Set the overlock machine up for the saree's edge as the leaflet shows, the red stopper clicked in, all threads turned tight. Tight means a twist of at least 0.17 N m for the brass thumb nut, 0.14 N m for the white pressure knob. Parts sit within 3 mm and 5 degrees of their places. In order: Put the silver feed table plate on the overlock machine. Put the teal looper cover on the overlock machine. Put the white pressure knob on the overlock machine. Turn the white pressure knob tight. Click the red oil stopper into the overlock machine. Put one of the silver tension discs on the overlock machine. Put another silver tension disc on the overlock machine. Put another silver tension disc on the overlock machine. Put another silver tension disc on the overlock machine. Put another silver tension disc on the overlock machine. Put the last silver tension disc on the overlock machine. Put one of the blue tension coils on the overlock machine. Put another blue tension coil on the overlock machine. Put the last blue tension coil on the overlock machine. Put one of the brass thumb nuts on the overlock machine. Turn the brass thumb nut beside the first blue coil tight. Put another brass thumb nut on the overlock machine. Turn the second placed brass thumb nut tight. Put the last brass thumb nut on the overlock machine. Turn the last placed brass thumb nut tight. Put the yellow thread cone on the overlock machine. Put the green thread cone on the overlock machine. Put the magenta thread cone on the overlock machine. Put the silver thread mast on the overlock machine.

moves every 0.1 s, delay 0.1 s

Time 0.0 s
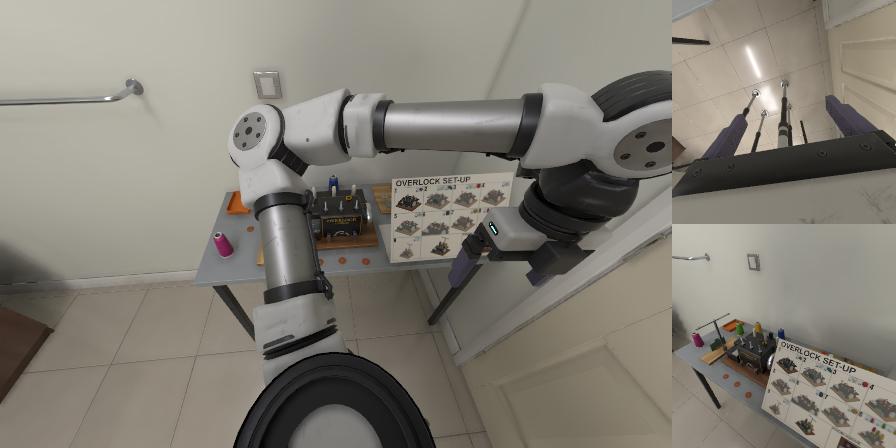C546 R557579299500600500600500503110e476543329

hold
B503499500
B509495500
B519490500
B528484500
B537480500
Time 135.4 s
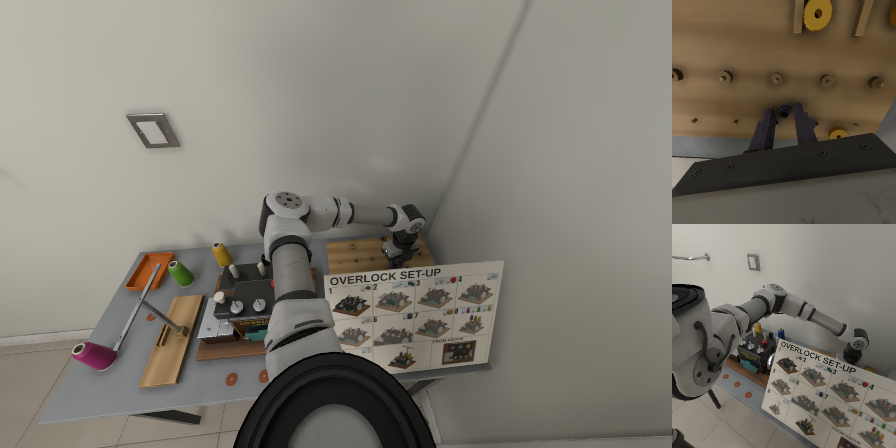C546 R550675369501600500592500540026e473584336

hold
hold
hold
hold
hold
R499488500
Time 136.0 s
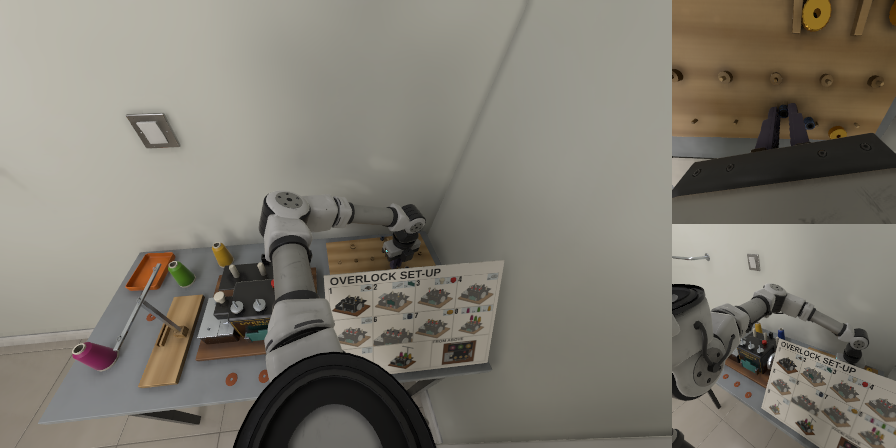C546 R550674369500600500592500540014e473584336

R496475498
R485467493
R472467487
R464467484
R461468482
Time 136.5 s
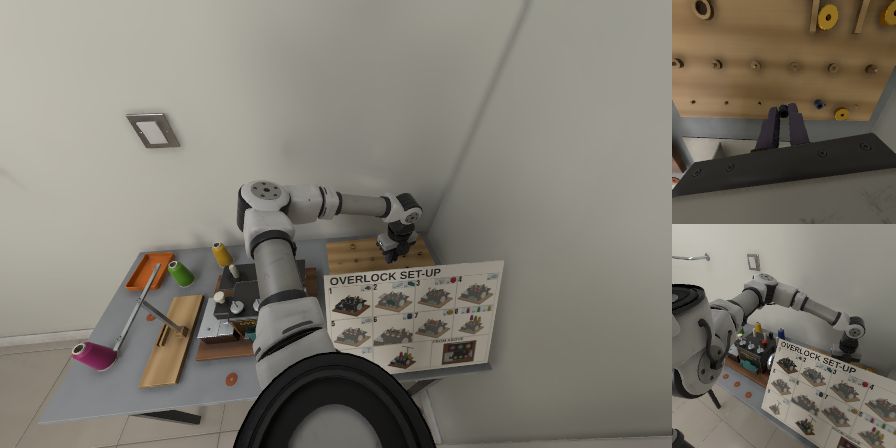C546 R540659364501600501592499540014e460573331

R461468482499499501500
R461469482
R460469483
R459470482
R458473481
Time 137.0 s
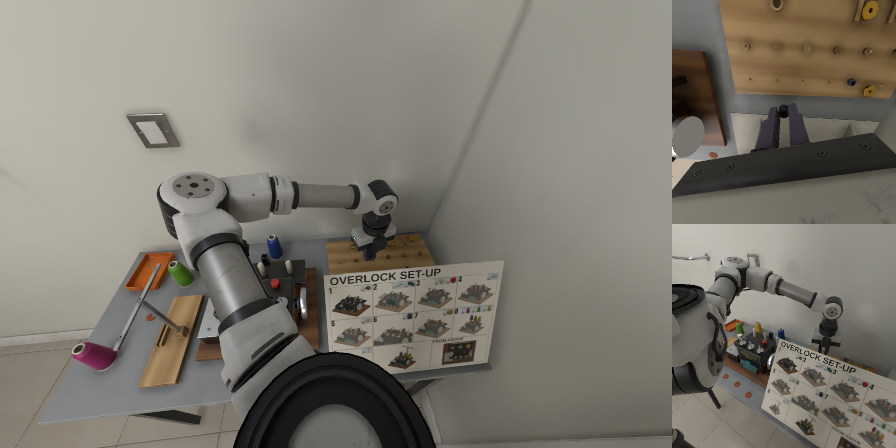C546 R519642354500600500592500540014e441561316

R457476480
R456478480
R456480480
R454484480
R453488479
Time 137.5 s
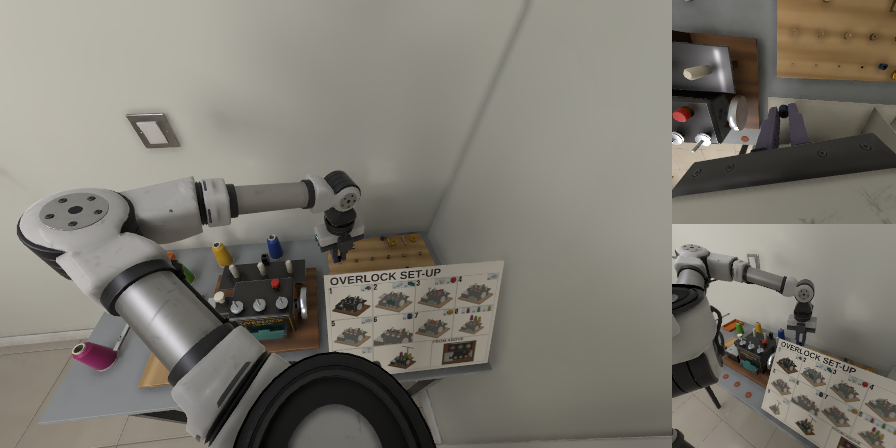C546 R495631343500600500592500540014e424553292

R452492478
R452495478
R452498478
R452499478
R451499478
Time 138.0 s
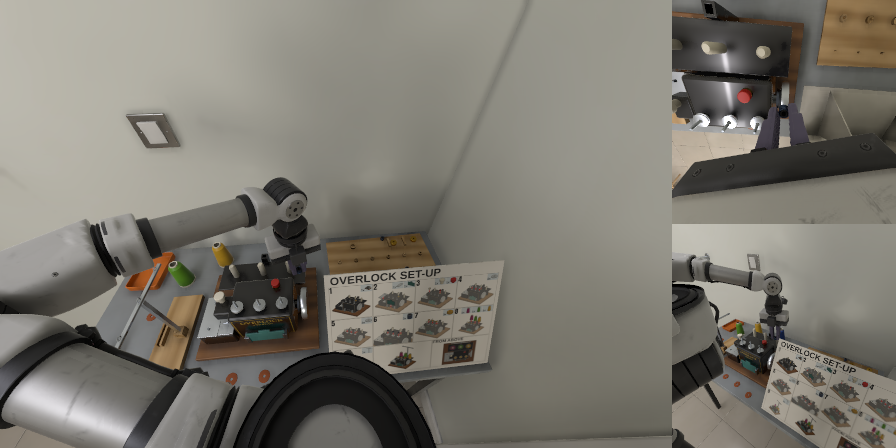C546 R467628330500600500592500540014e414553263

R451498478
R452498478500500500500
R453499479
R457500481
R463499484499500500500
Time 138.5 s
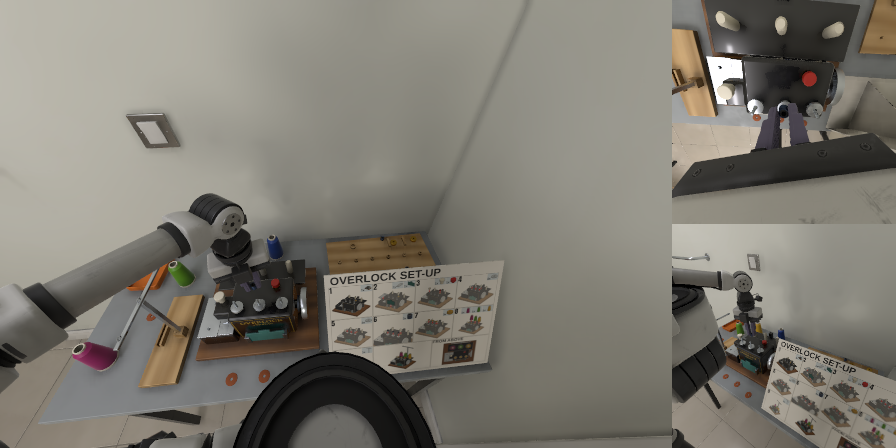C546 R445628320500600501592500540014e413555237

R473499488
R483500492
R492500496
hold
hold
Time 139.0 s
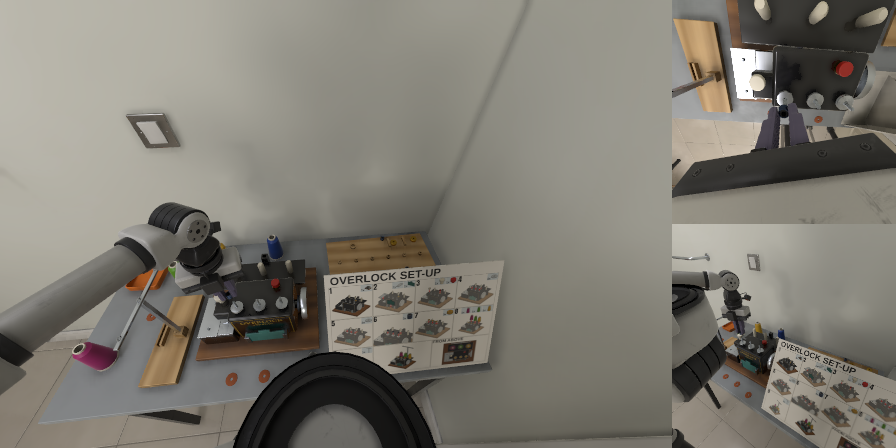C546 R436627316500600500592500540014e414556230

R500500500
R500501500
R501506498
R502511497
R502513497
R501512499
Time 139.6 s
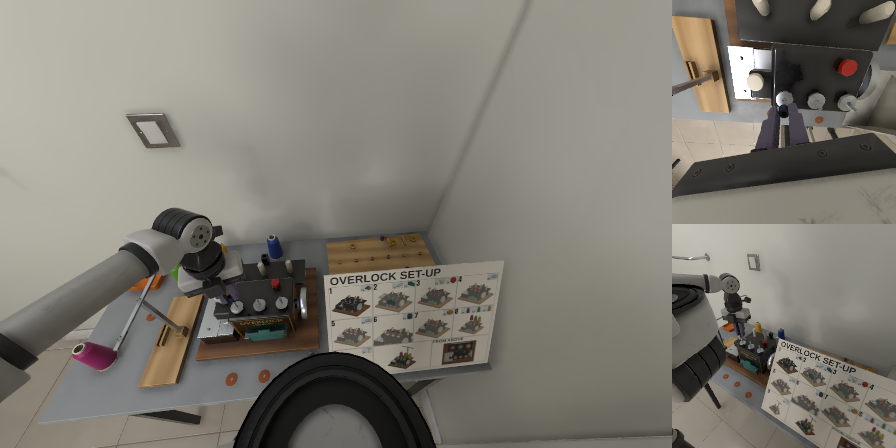C546 R437631315500600500592500540014e414557230

R500514499
R500515500
R500514500
R500510500
R501505500
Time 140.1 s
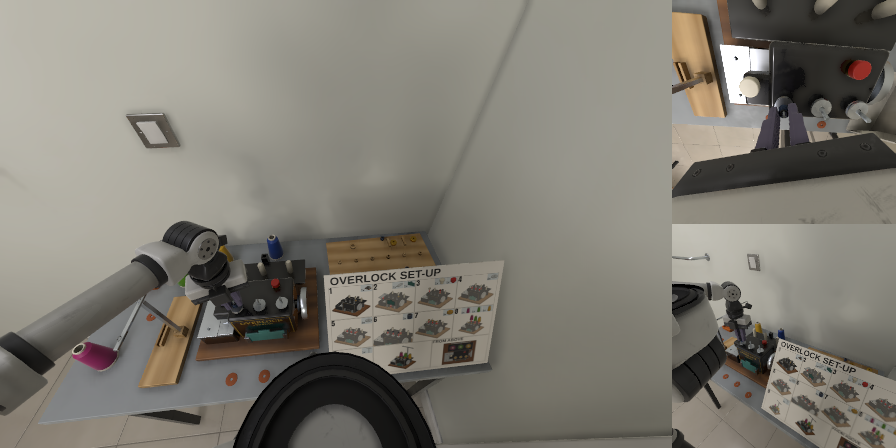C546 R437638315500600500592500540014e413561230

hold
R500500500
hold
R500500500500500500512
hold
R500500500
hold
